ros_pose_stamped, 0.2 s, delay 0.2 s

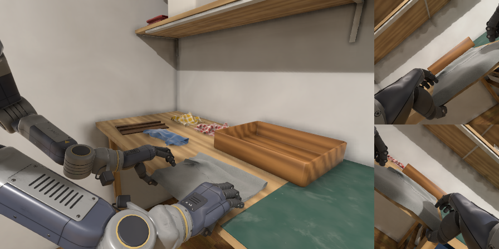R 472 -134 760, 64 8 -77, 76 11 64, 64, tips 15 9 124, 21 86 125, 4 89 125, -13 87 122, -28 88 109. L 466 100 760, 64 -5 -77, -76 5 -64, 64, tips 15 -9 124, 21 -87 125, 4 -88 125, -13 -85 122, -28 -86 109. Base. Camera 198 -398 1070, 56 78 -27, 81 -58 1
right_pose: {position: {x: 0.4723, y: -0.1339, z: 0.7601}, orientation: {x: 0.618, y: 0.708, z: 0.256, w: 0.226}}
right_gripper: {position: 0.0639}
right_thumb: {thumb_x: 0.0152, thumb_y: 0.0087, thumb_z: 0.1242}
right_index: {index_x: 0.0211, index_y: 0.0864, index_z: 0.1249}
right_middle: {middle_x: 0.0038, middle_y: 0.0890, middle_z: 0.1249}
right_ring: {ring_x: -0.0129, ring_y: 0.0869, ring_z: 0.1219}
right_little: {little_x: -0.0277, little_y: 0.0884, little_z: 0.1091}
left_pose: {position: {x: 0.4657, y: 0.1000, z: 0.7600}, orientation: {x: -0.641, y: 0.687, z: -0.253, w: 0.231}}
left_gripper: {position: 0.0638}
left_thumb: {thumb_x: 0.0151, thumb_y: -0.0088, thumb_z: 0.1241}
left_index: {index_x: 0.0213, index_y: -0.0868, index_z: 0.1253}
left_middle: {middle_x: 0.0037, middle_y: -0.0885, middle_z: 0.1253}
left_ring: {ring_x: -0.0129, ring_y: -0.0853, ring_z: 0.1218}
left_little: {little_x: -0.0277, little_y: -0.0865, little_z: 0.1095}
base: {forward: 0.0000, left: 0.0000, turn_left: 0.000}

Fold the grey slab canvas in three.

right_pose: {position: {x: 0.4682, y: -0.1345, z: 0.7643}, orientation: {x: 0.618, y: 0.708, z: 0.256, w: 0.227}}
right_gripper: {position: 0.0546}
right_thumb: {thumb_x: 0.0152, thumb_y: 0.0116, thumb_z: 0.1242}
right_index: {index_x: 0.0211, index_y: 0.0794, index_z: 0.1249}
right_middle: {middle_x: 0.0038, middle_y: 0.0811, middle_z: 0.1249}
right_ring: {ring_x: -0.0129, ring_y: 0.0796, ring_z: 0.1219}
right_little: {little_x: -0.0276, little_y: 0.0818, little_z: 0.1091}
left_pose: {position: {x: 0.4614, y: 0.1012, z: 0.7645}, orientation: {x: -0.641, y: 0.687, z: -0.253, w: 0.231}}
left_gripper: {position: 0.0457}
left_thumb: {thumb_x: 0.0156, thumb_y: -0.0194, thumb_z: 0.1236}
left_index: {index_x: 0.0213, index_y: -0.0789, index_z: 0.1253}
left_middle: {middle_x: 0.0037, middle_y: -0.0822, middle_z: 0.1253}
left_ring: {ring_x: -0.0129, ring_y: -0.0799, ring_z: 0.1218}
left_little: {little_x: -0.0278, little_y: -0.0818, little_z: 0.1096}
